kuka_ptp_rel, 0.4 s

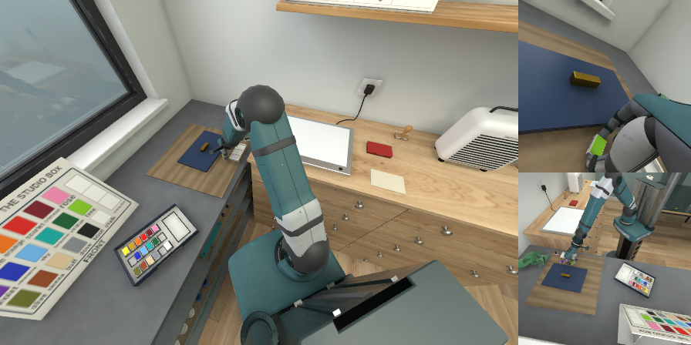R joints -7 38 107 -2 8, 644 88 24, 0 9 -100, 100 0 0, 16, tips 15 25 124, 15 68 126, 6 44 74. Torso joints 568. Base. Camera 8 146 710, 54 -22 -81, -37 -93 0

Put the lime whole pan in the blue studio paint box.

PTP_REL {A1 -0.18, A2 -2.73, A3 0.83, A4 1.87, A5 -0.05}
GRIP(0.1)
SET_thumb({thumb_x 0.3, thumb_y 3.8, thumb_z -0.9})
SET_index({index_x 0.1, index_y -3.3, index_z -0.9})
SET_middle({middle_x 0.1, middle_y -0.1, middle_z -2.9})
